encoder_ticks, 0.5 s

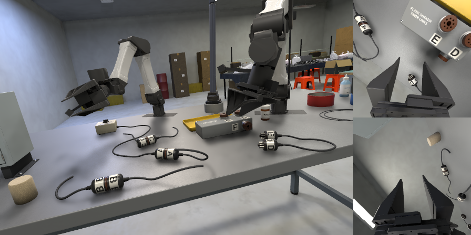R joints -13 11 135 -53 56 -75, 556 -351 167, 93 36 -5, -15 26 -95, 50. L joints 11 15 97 58 73 66, 396 144 97, 11 -32 -94, -79 55 -28, 58. Camera 977 197 250, -89 -38 -26, -36 92 -12
1902,2176,3584,1448,2683,1197,50,2174,2220,3154,2705,2877,2795,58

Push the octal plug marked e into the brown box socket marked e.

1902,2176,3584,1448,2683,1197,50,2057,2195,3231,2706,2814,2891,58
